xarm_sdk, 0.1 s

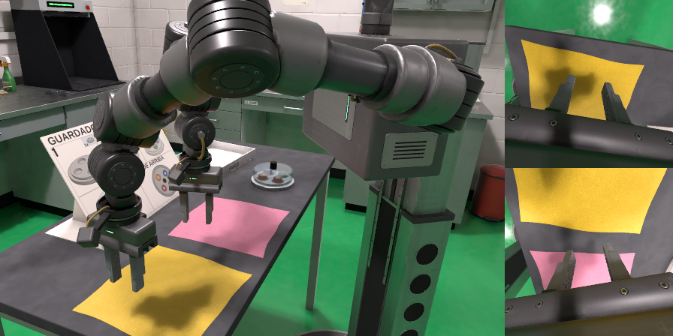R 443 7 105, -1 0 -100, 94 -34 -1, 43. L 588 204 101, 1 0 -100, 76 -65 1, 42. Base. Camera 520 800 532, -23 -90 -36, -97 24 3
right.set_servo_cartesian([443.4, 7.4, 104.9, -179.6, 0.3, 70.2])
right.set_gripper_position(333)
left.set_servo_cartesian([588.4, 203.7, 101.1, 179.5, -0.1, 49.7])
left.set_gripper_position(322)
base.move(0.0, 0.0, 0.0)

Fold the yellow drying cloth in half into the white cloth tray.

right.set_servo_cartesian([444.9, 25.8, 102.2, -180.1, 0.3, 53.5])
left.set_servo_cartesian([588.4, 202.6, 101.8, 179.5, -0.2, 49.7])
